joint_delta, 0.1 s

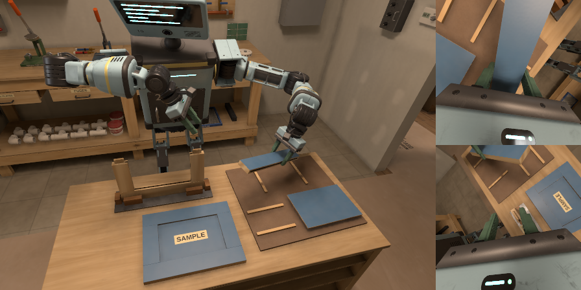R joints 134 26 -98 105 -65 55 10, 444 33 346, 8 53 -85, 92 -36 -15, 46. L joints 89 67 -67 96 -80 85 -38, 483 368 172, 0 -33 -94, -90 -41 14, 55. Torso joints 460. Base. Camera 1208 -77 869, -76 20 -62, 22 97 3

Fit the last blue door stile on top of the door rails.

R527516504508511476582500 L508498516517552475585490 B500500500
